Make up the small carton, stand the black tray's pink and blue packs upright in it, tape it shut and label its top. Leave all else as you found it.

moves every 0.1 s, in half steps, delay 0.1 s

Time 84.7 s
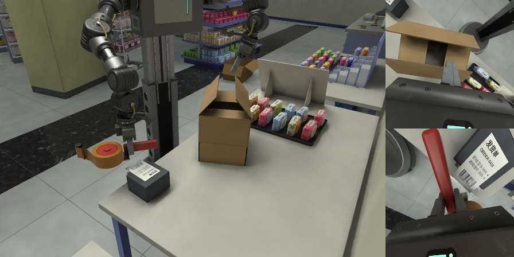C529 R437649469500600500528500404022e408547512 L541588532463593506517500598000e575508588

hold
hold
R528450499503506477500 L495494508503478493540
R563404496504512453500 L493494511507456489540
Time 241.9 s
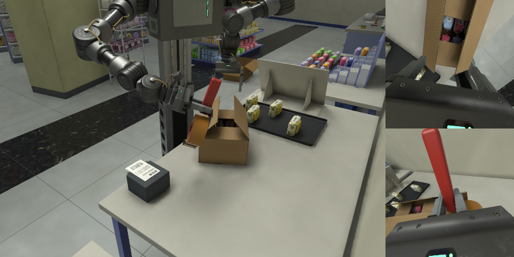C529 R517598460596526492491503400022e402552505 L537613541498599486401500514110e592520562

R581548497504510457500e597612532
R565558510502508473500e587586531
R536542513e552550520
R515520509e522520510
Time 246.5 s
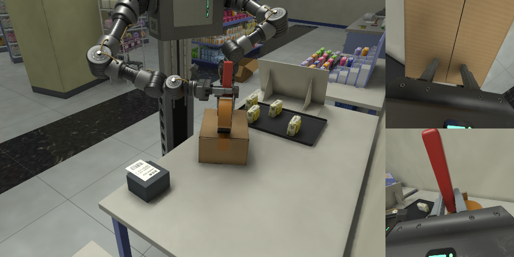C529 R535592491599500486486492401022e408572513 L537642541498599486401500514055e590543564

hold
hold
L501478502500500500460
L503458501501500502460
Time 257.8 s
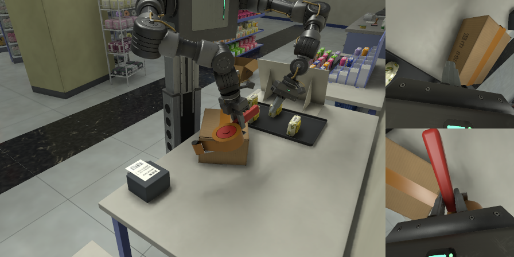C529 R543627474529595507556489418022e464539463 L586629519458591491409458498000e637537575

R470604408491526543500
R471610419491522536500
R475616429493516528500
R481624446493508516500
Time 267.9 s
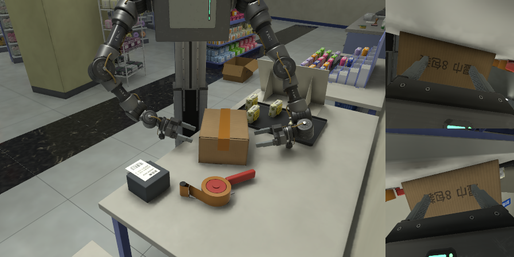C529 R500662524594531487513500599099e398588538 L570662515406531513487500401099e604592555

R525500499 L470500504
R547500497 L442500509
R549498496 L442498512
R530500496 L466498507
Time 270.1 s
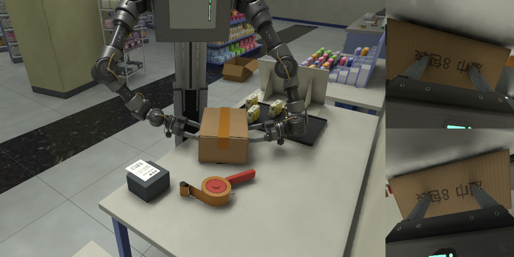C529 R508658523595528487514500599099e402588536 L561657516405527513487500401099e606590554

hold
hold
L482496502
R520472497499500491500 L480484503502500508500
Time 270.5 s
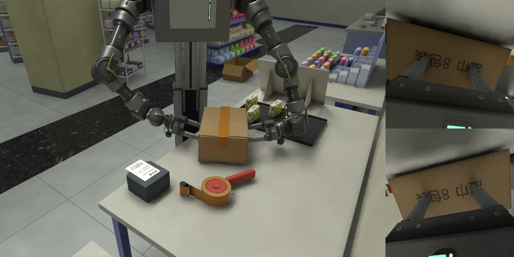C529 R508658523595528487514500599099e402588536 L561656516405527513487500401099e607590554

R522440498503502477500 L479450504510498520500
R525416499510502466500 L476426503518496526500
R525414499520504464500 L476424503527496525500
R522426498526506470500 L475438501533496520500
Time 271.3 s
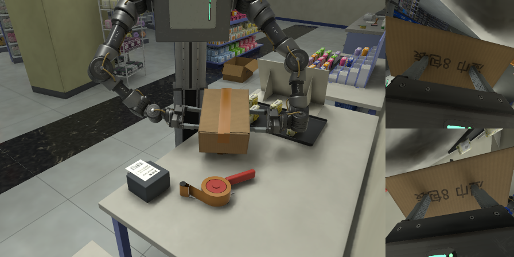C529 R509639523599505488513468594099e397588539 L560638516401504514488532406099e616583555

R522462498539504488500 L477474505539498499500
R521464496538504489500 L478474502539498499500
R521466496539504490500 L478474502538500498500
R521468499539504490500 L478476502537500499500
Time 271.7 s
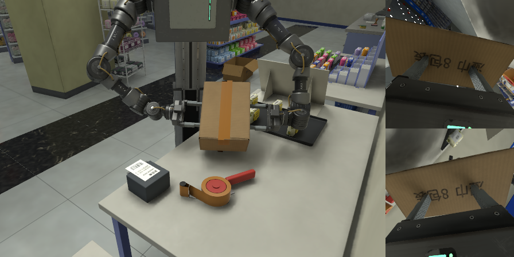C529 R509634523599502488511444582098e394588540 L560633517401501513490557419098e621579555

R521472499539504490500e505500497 L476480503538500498500
R521474499540504492500e507500496 L476484503538500498500
R521476496538502493500e505500497 L478484502537500496500
R521478496538502493500 L478484502537500496500
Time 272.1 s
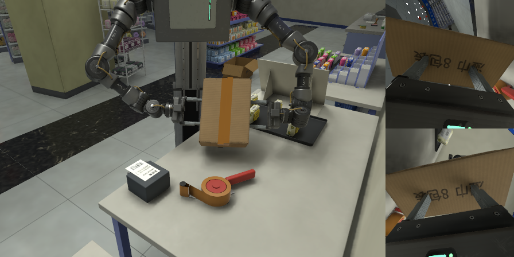C529 R509631524599501487509423563098e393588541 L560630517401500513492578437098e624574554

R520480497538502493500 L476488503537500496500
R521482499539502495500 L476490503537500496500
R521484499541502494500 L477492505537500496500
R521484499541502494500 L479492504539502495500
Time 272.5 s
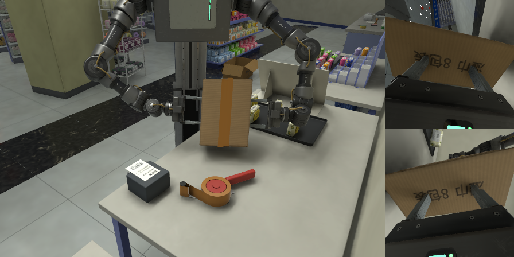C529 R509630523599500488505409541098e391588542 L560629516401500513495592460098e626572554

R521486499541502494500 L477492505539502495500
R520486497539502495500 L476492503537502496500
R520486497539502495500 L476494503537500496500
R521488499539502495500 L477494505537502496500
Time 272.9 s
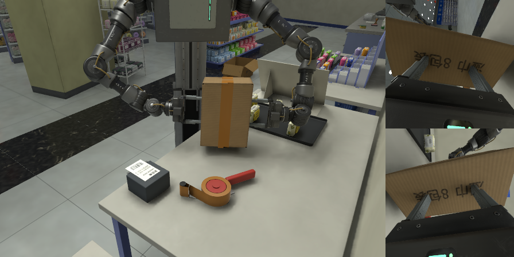C529 R509629523599500487502401514098e390589544 L560629516401500513498599487098e628570555

R521488499541502494500 L477494505539502495500
R521488499541502494500 L477494505539502495500
R520488497541502494500e512504497 L477492505539502495500
R521488499541500494500 L475494506539502495500
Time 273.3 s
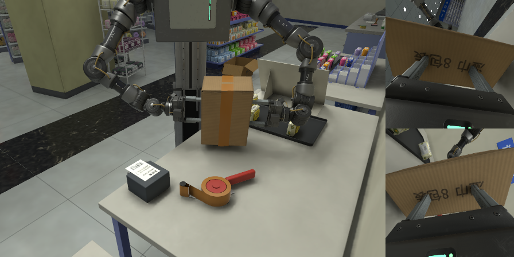C529 R509629523599500487499401487098e390590546 L560629516401500512502599514098e629570555

R521488499541500494500 L477494505539502495500
R521488499541500494500 L477494505539504495500
R521488499541502494500 L475494506540504497500
R518490498541502494500 L475494506540504497500
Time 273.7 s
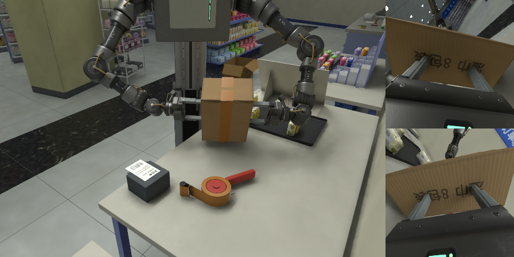C529 R509629523599500487495408460098e390591547 L560629516401500512505591540098e629569556

R520492497541500494500 L475498506540504497500
R519494500540500492500 L475498506537504496500
R519496500538500493500 L476500507537504496500
R519498500538500493500 L476502507537504496500
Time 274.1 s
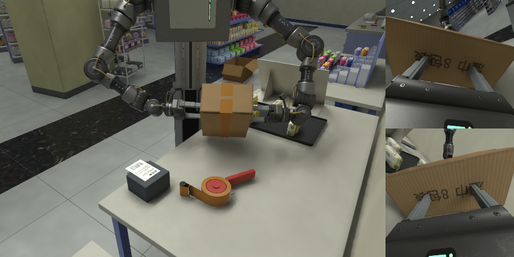C529 R509631523599501486492423436098e389592549 L560630516401501512508576564099e629569556

R521500499539500495500 L476506507537504496500
R520502497539500495500 L475510506537502496500
R520506497539500495500 L475512506537504496500
R519508500539500495500 L476514507536504494500
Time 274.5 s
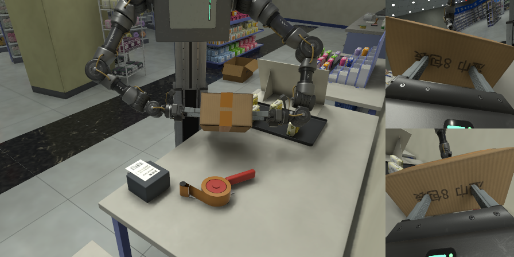C529 R509634523599502486490443418098e390594551 L560633516401502511510556582099e629571556

R520510502539500495500e521510499 L476514507538504493500
R521510499540500497500e518508496 L478516506537504491500
R521516499539502499500e518508496 L478522506536504490500
R519522500540502504500e518510498 L478530506536502485500
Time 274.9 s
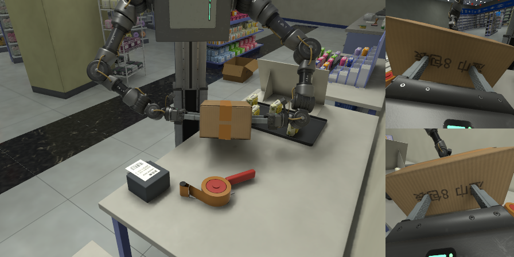C529 R509638523599505486488468406098e391595553 L560637516401504511512532594099e627572556

R519524500539502506500 L476532507534502484500
R518528498537502510500 L478536506531502478500
R518534498533504515500 L478542506525502475500
R518538498524504520500 L478546506517502471500
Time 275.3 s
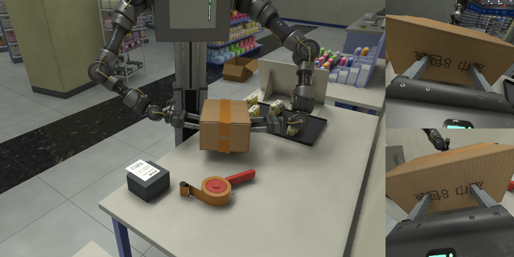C529 R508648523597519487488495401098e393596553 L561647516402518511512505599099e624573553

R518536498516502523500 L480544505507502472500
R520530497508502521500 L480538505500502477500
R520522497502502515500 L478528506497502483500
R519520500502502511500 L478524506497502488500
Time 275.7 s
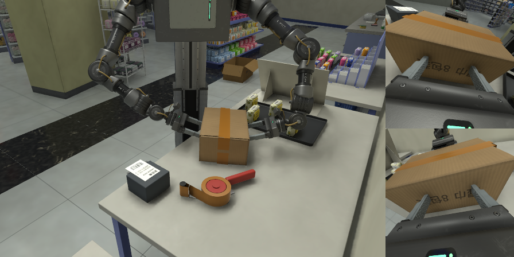C529 R508656523593535488487500401099e394595551 L561655516407535512513500599099e624571550

R519516500502502508500 L476520503499502494500
R520510497 L476516503501502497500
L476508503500502500500
R520496497
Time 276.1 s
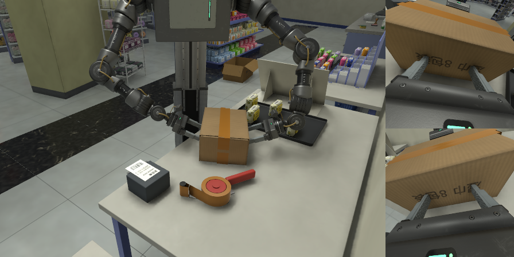C529 R508659523591540488487500401099e395596550 L561659516409540512513500599099e623571549

R519494500499502498500
hold
hold
R503494501 L494498501
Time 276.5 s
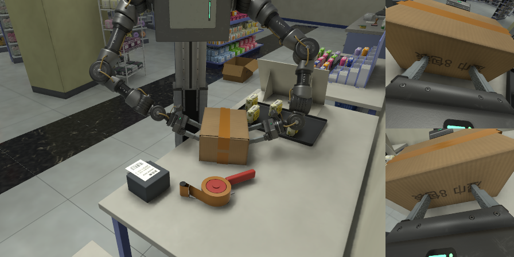C529 R508659523591540488487500401099e395596550 L561659516409540512513500599099e623571549

R482492504 L513494499
R450484507500502496500 L544484494
R431466510e434468510 L566466490500500504500
R448432506 L551438492
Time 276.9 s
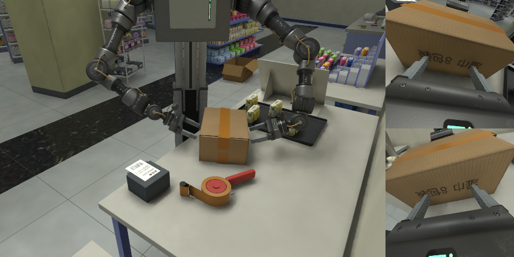C529 R502657524591538487486500401099e391595551 L566657515409539512513500599099e623571549

R479402504 L522416498
R498386501 L504400500
R501384502 L501400502
R500382500e466450476 L501398502
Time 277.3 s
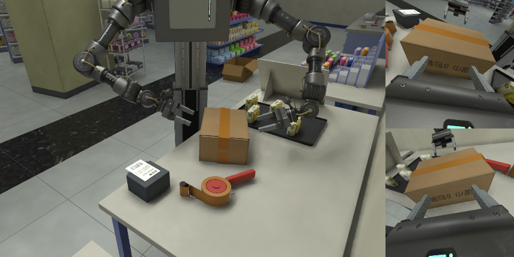C529 R497638525591538487486500401099e379586551 L571640515408537512513500599099e632559552

R500388500 L500398500e540426520
R500430500 L500400500e535430519
R500472500 L500408500
L500440500
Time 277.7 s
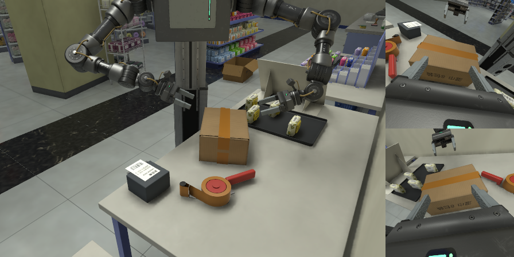C529 R497620525591538487486500401099e374577546 L571618515408537512513500599099e643542557

L500474500
hold
hold
hold
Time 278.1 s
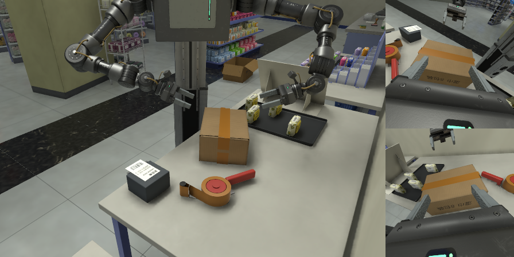C529 R497620525592538487486500401099e374577546 L571615515408537512513500599099e644540558

hold
hold
R500498500 L499500498
hold
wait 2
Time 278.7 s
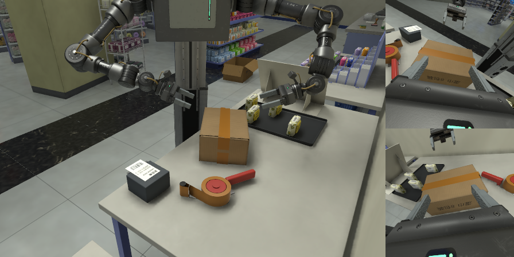C529 R497619525592538487486500401099e374577546 L571615515408537512513500599099e643540558

hold
B501500506
B503500518
B505500532
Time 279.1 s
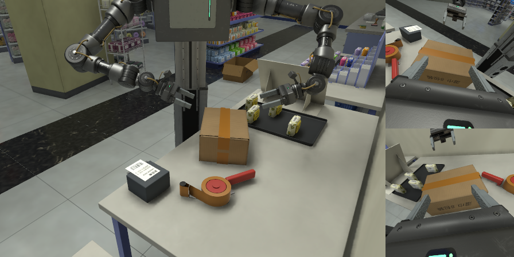C529 R498619525592538488487500401099e374577546 L572615515408537511512500599099e644540558

L504500500 B506500544
R504500500500498500500 B508500554
B510501563
R503500501 L501500502 B511501570
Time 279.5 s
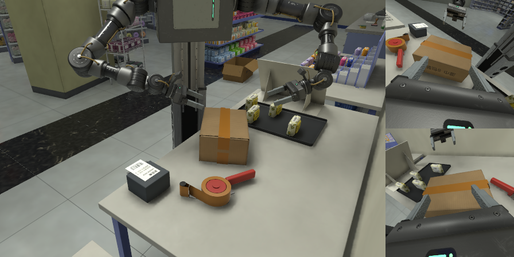C529 R514619523592538504505500400099e389577522 L589615526407537496496500600099e652540580

B511501574
L501500502 B511501576
B512501577
B512501576
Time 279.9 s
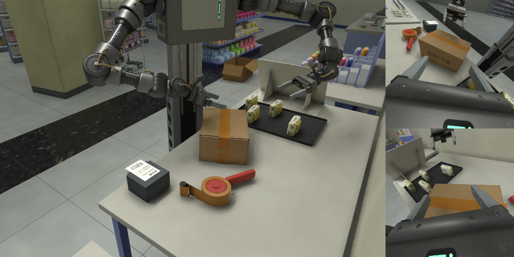C529 R533620524590538522524500403099e407577502 L605615541410537478476500597099e657540604

B511501573
B510501567
B509501559
B507501548
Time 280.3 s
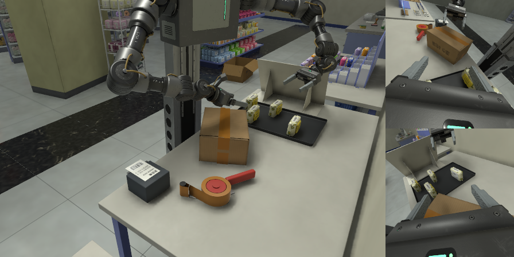C529 R553620529583538540544500410099e435577480 L620615561416537460457500590099e656540634

B505501538
R497500499 L496498498 B504500525
R496500498 B502500512
L497500495
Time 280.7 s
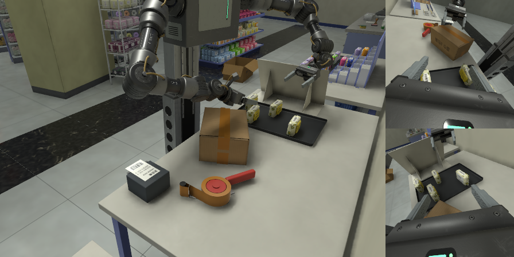C529 R561620533579538548552500415099e451577472 L625615572421537451448500585099e654540650

L498500497
hold
hold
hold
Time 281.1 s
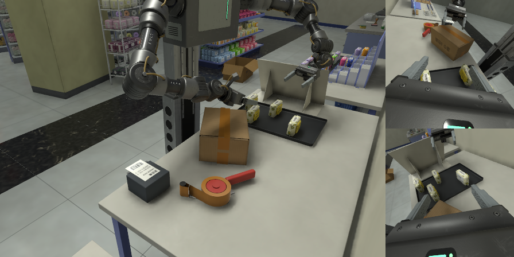C529 R561620533579538549553500415099e452577471 L625615571421537451448500585099e654540650

R486510450490502518460
R468518402480502536460
R459522368473502547460
R457524369474502549462
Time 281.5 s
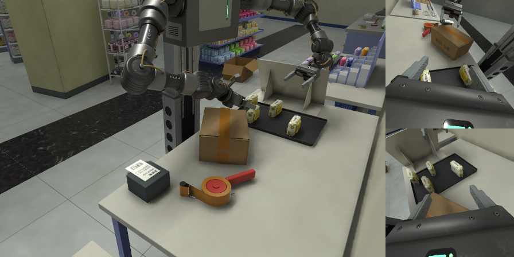C529 R557622521572553544552500414086e451570467 L625615571421537451448500585099e654540650

R457522365472504550500
R456522367472504550500e536420464
R455522366472504550500e547428469
R454522368472502550500e555438475
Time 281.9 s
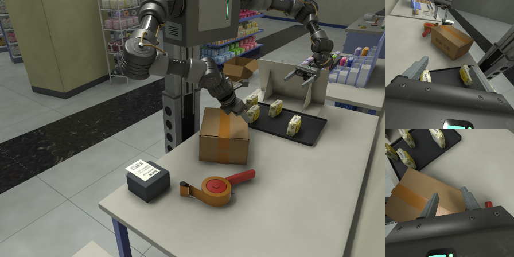C529 R548627492548583528549501413055e457551457 L625615571421537451448500585099e654540650

R453526369472502550500e561448481
R453530369472502550500
R455542373472504550500
R456552379473504547500
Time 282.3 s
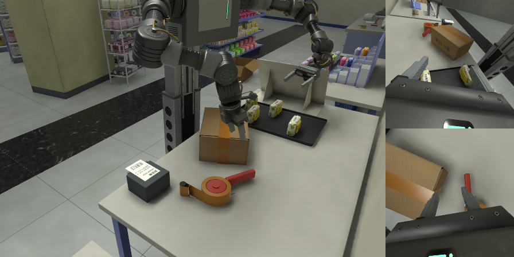C529 R540632469522597513548501412055e466544455 L625615571421537451448500585099e654540650

R463572398478502537500
R471584422486500523500
R481570453493500511500
R489540478
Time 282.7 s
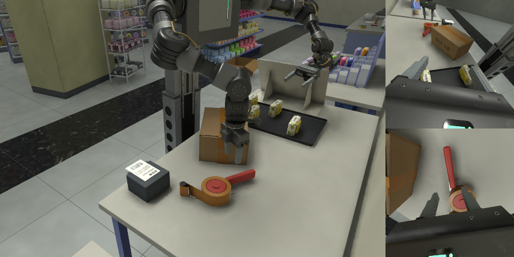C529 R533648450500600501546501411055e481548457 L625615571421537451448500585099e654540650

R500514496
hold
hold
hold
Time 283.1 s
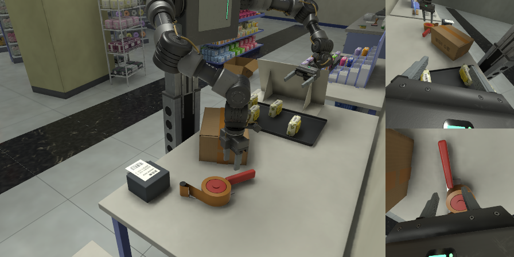C529 R533649449500600501546500411055e482549458 L625615571421537451448500585099e654540650

hold
R501542502500502500500
R505584504500506500500
R509610506498508501500
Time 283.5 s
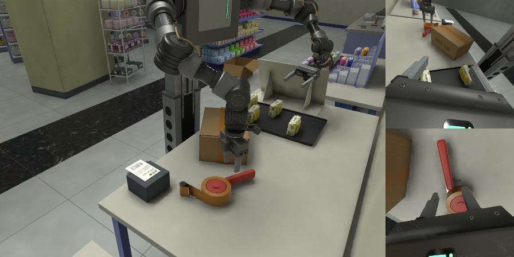C529 R533654450500600501546501411055e483550458 L625615571421537451448500585099e654540650

R509606504497506499491e544560537
R507580503e535546530
R501548502
R500520500
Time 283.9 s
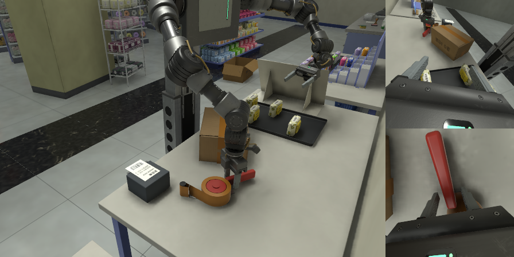C529 R535673450500600500542500409046e491562465 L625615571421537451448500585099e654540650

R498508501500500500500
hold
R500498500500500500460
R500498500500500500460
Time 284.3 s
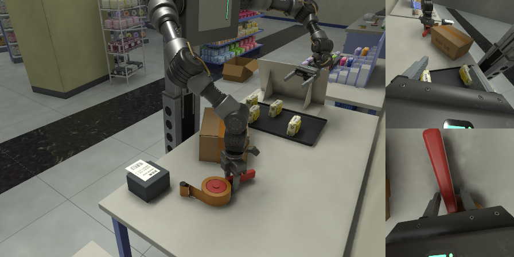C529 R535674450500600500542500409039e492564467 L625615571421537451448500585099e654540650

R499498498500500500468
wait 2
R500500500
R500498500
R500488500
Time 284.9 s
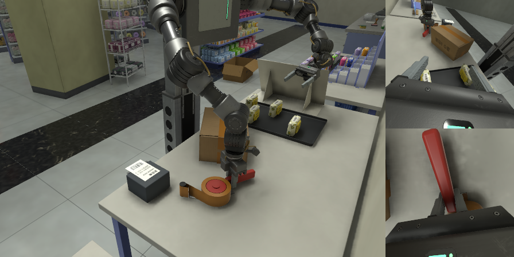C529 R535674450500600500542500409022e492564467 L625615571421537451448500585099e654540650

R500470500
R499434498
R501398502
R500384500
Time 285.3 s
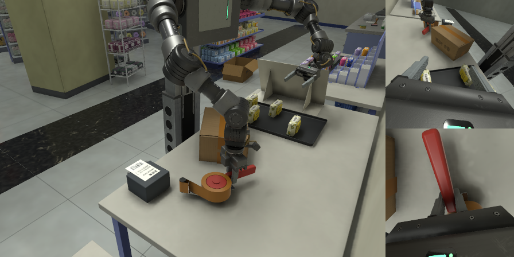C529 R535666450501600500542500409022e489561464 L625615571421537451448500585099e654540650

R500390500
R500396500
R500402500e487440480
R500434500
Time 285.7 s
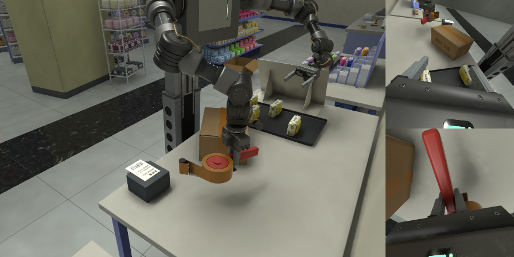C529 R535643450501600500542500409022e481545457 L625615571421537451448500585099e654540650

hold
R499494503
hold
hold
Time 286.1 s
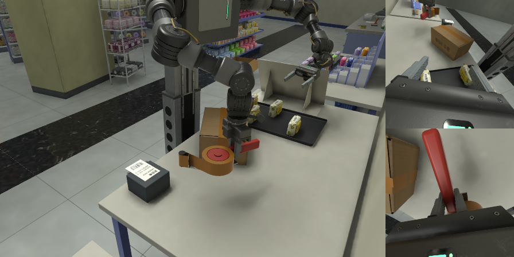C529 R535639450501600501543500410022e481543456 L625615571421537451448500585099e654540650

B496500497
B485500487
R498496501497502502500 B469501473
R490494504 L491496505 B455502461
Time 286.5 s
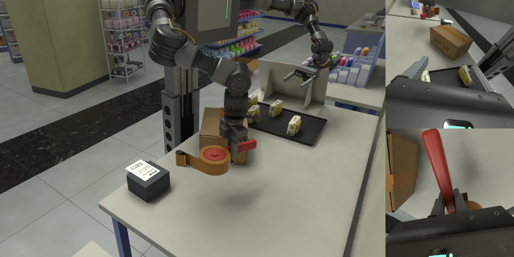C529 R530640452500600501541501409022e477543458 L622616571420537453450499586099e653540650

L485492507 B447502455
B445502454
R494492506 B450502458
B460501466
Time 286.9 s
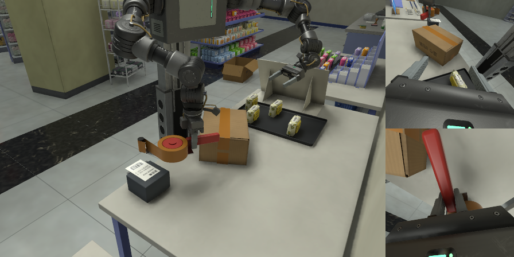C529 R493639468501600500527499404022e446543479 L601614573414537464462500592099e644540647

R512502493 B475501479
hold
R509500495 L507504496
hold
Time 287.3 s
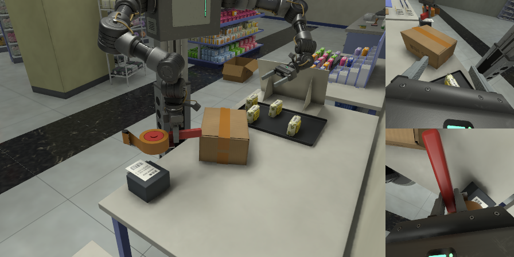C529 R482639475500600500522500402022e430543492 L594615575413537469466500594099e639540646

R500498500
hold
hold
hold
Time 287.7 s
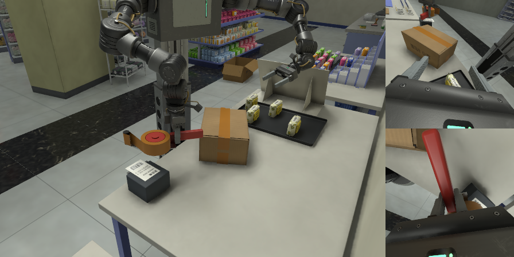C529 R482639475500600500522500402022e430543492 L595615574412537469467500594099e639540646

hold
R517470497501506476500 L470500478516484488511
R534438493504512449500 L438496460530466477500
R545420489504516434500 L417490452537456468500
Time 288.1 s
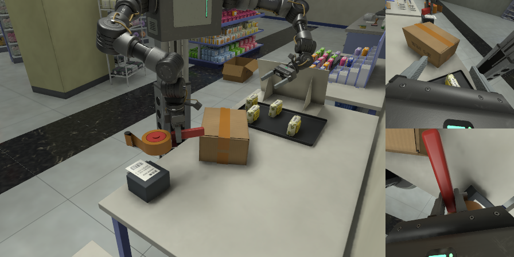C529 R485636474511599501519499402022e427543492 L592615571416543466460495592109e639540647

R553422484505516431500 L415488454538456467500
R566432478505514431500 L421490452537456468500e500484446
R578438471505514431500 L429496452537456468500e495478407
R584442469505516431500 L431498453538454467500e483476369
